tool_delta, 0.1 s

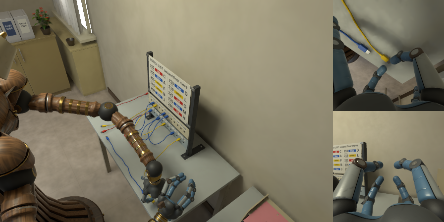R 106 920 584, 59 -42 69, 73 64 -23, 49, tips 0 -35 179, 35 0 179, 0 34 179, -35 0 179. L -46 1232 667, 0 100 0, 84 0 55, 21, tips 0 20 163, 146 0 158, 0 -20 163, -146 0 157. Base. Camera 2049, 1 65 76, 100 -2 0

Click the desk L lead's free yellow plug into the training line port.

R500500500t500500500i500500500m500500500r500500500 L500499506500500500501t500500500i499500501m500500500r500500500 B500500500
